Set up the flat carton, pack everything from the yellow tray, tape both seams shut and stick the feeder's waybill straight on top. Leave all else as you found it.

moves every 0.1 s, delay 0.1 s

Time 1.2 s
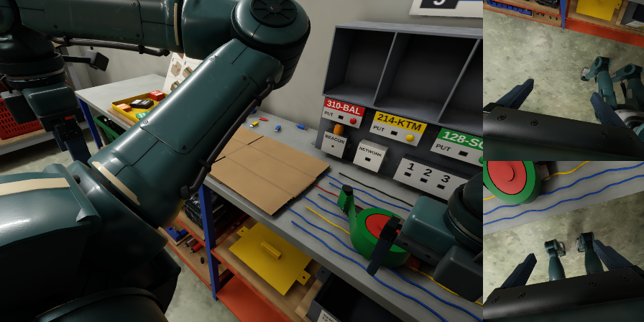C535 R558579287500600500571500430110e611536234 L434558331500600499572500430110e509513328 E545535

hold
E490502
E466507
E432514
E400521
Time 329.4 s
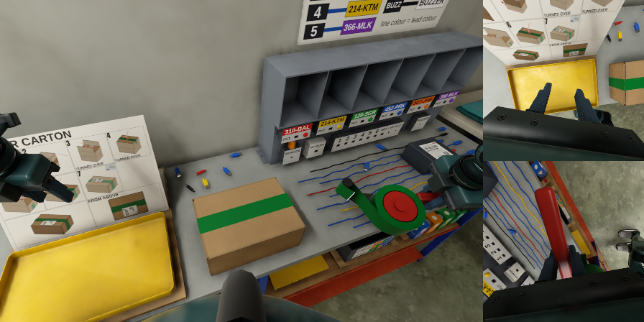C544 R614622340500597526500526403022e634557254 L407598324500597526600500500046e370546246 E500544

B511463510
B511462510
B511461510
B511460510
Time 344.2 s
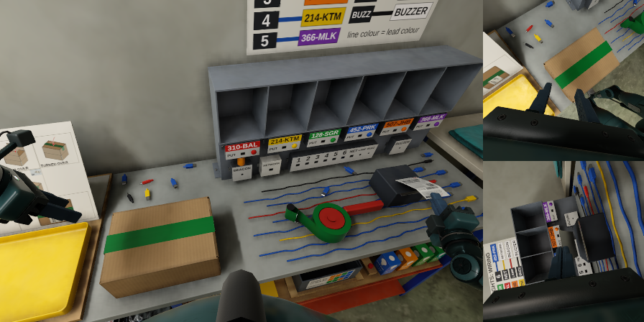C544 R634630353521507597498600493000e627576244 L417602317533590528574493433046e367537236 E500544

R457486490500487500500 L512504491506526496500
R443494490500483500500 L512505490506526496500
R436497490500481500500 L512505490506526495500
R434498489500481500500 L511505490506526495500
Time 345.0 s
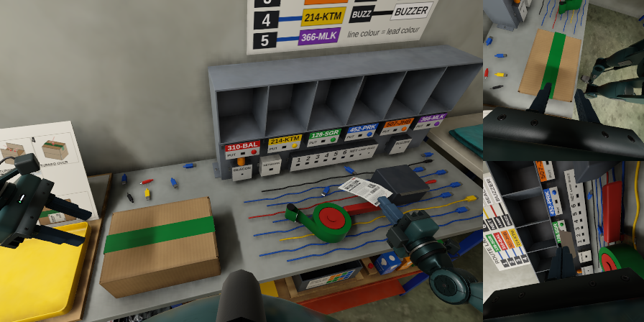C544 R588625344477507597502600493000e629573241 L425605311556582512521500402046e367539237 E500544

R434498488500481500500
R434498487500481501500
R435497487500481500500
R434498487500481500500
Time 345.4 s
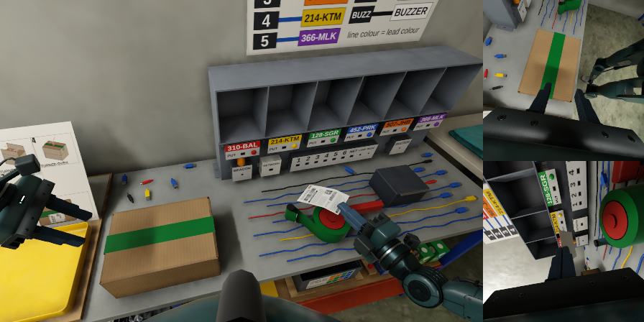C544 R560625339451507587503600494000e627577244 L425606311556582512521500402046e367540237 E500544

R435498487500481500500
R435498486500482500500
R436498486500482500500
R435498485499481500500
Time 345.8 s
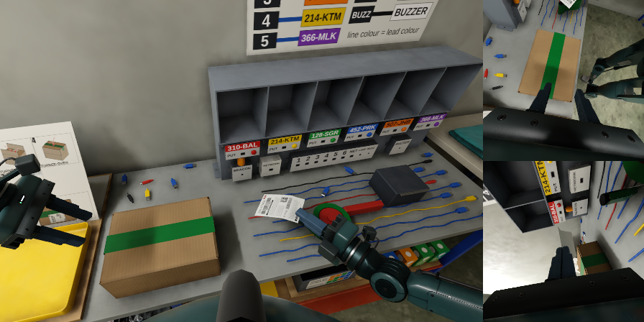C544 R528624332428506569505600496000e620585252 L425606311556582512521500402046e367540237 E500544

R436498486499481500500
R437498485500482500500
R437498485500482500500
R436498485500481500500
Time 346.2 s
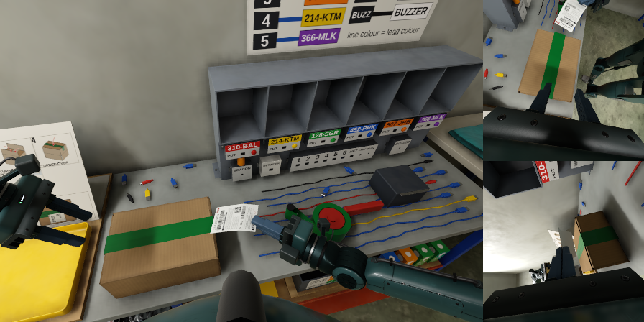C544 R505623327414507550506600497000e613589262 L425606311556582512521500402046e367540237 E500544

R437498486500481500500
R438499485500482500500
R443499485500483499500
R464499491500489499500
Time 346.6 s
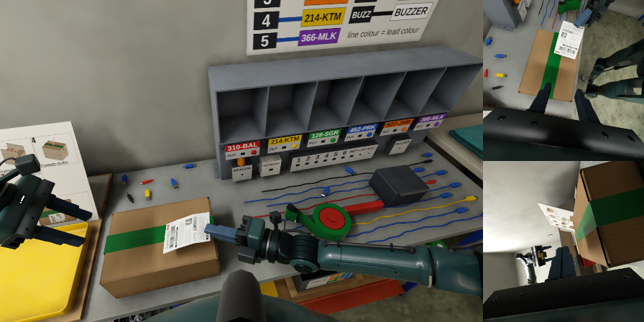C544 R478623320403506525506600499000e598588281 L425606311556582512521500402046e367540237 E500544

R487499497
hold
hold
hold
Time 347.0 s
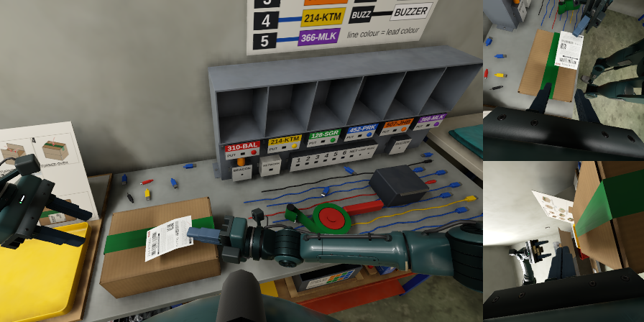C544 R471622319402507519507600499000e591587288 L425606311556582512521500402046e367540237 E500544

hold
R504508500 L516518503500500500490
R507517499499499500500 L532536507
R506520500 L540544508
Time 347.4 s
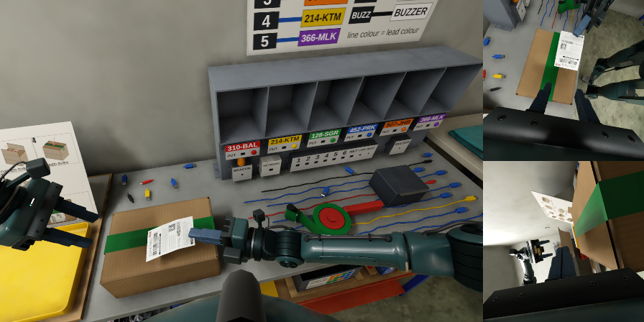C544 R473624319402507519507600499000e591587288 L429611312556582512521500402042e367542239 E500544

R502516501 L536541508
R499514500 L530537505
R496512500 L521532504
R495512500 L511520502
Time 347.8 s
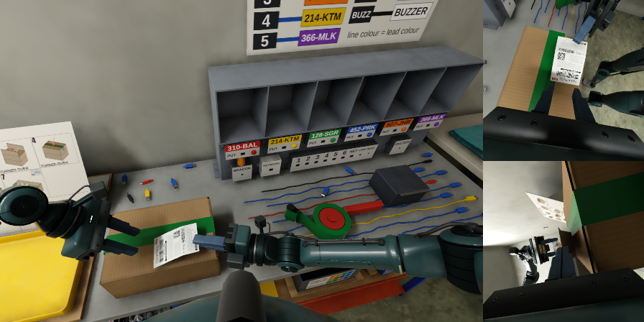C544 R473632319402507518507600498000e588588288 L444629315556582512521500402036e371560251 E500544

R495512501
R497507500 L500500500
R499502500
hold
